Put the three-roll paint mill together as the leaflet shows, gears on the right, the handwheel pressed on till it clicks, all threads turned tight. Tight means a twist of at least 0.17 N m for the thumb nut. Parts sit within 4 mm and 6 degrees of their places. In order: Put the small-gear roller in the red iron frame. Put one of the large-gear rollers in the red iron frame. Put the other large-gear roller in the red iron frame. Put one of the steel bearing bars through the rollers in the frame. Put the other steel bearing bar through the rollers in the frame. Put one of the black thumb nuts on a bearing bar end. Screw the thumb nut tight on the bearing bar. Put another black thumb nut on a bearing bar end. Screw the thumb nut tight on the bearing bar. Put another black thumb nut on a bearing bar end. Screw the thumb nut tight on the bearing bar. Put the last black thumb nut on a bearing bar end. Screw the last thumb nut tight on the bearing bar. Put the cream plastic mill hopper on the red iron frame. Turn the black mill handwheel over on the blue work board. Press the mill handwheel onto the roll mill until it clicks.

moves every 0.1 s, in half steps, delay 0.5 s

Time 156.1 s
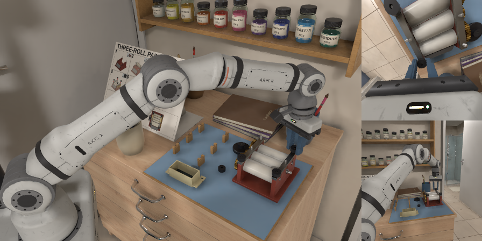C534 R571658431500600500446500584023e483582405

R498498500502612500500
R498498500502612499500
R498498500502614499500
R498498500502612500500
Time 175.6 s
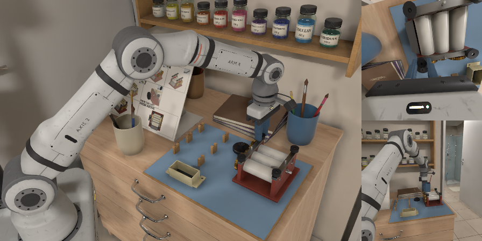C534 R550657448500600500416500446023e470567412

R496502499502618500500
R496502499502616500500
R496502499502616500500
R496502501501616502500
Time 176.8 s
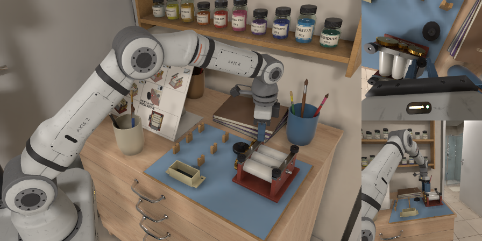C534 R550658448501600500538500593023e470567412

R500502502502618500500
R500502502502618500500
R500502502502608500500
R500502502502568500500
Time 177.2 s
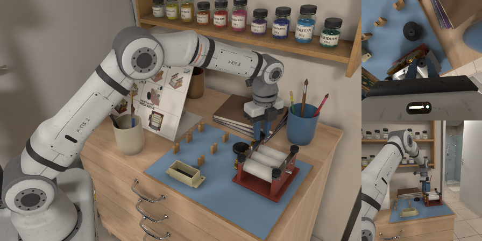C534 R550658448500600499595500530023e470567413

hold
hold
hold
R500502502500500500510
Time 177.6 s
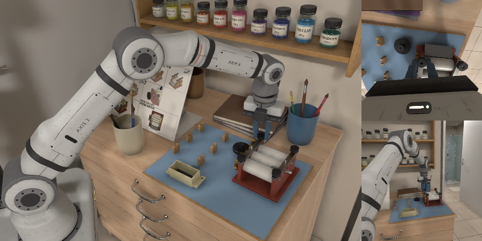C534 R550658448500600500578500437023e470567412

R500502502500500500509
hold
hold
R500498500500474500500
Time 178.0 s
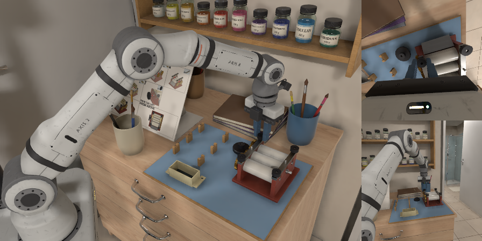C534 R550658448500600500564500423023e470567412

R500498500500432500500
R500498500500402500500
R498498500500392500500
R498500500500392500500
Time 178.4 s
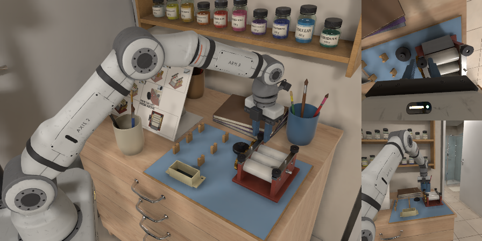C534 R550658448500600500564500423032e470567413

R498500500500392500500
R500500500500392498500
R500500500500392498500
R500500500498392500500
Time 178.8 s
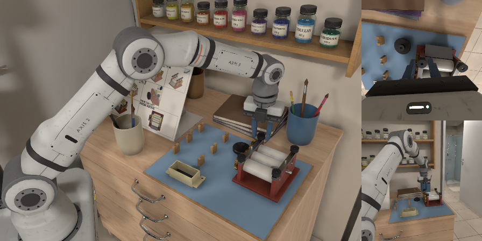C534 R550658448500600500594500467032e470567413

R498500500498392500500
R498500500500392500500
R500498498500392500500
R500500498498392500500
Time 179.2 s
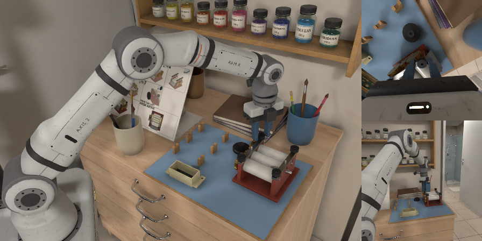C534 R550658448501600501584499555032e470567412

R500500500498392500500
R498498500500392500500
R500500500500392500500
R500500498500392498500
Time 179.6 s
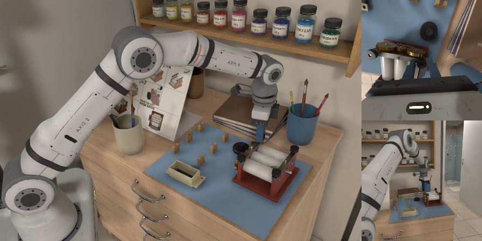C534 R549658448500600501527499596032e470567412

R500500500499392498500
R500498500498392500500
R500498500498392500500
R500500498500392500500
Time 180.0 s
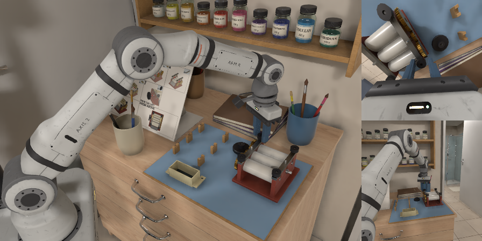C534 R549658448500600501440499580032e470567412

R500500500500392500500
R500500500498392500500
R500500500499392498500
R500498500500392498500
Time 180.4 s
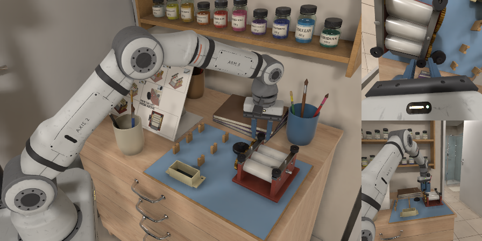C534 R550658448500600500401500511032e470567412

R500498500500392500500
R502500500500392500500
R500500500500392500500
R500500500498416500468
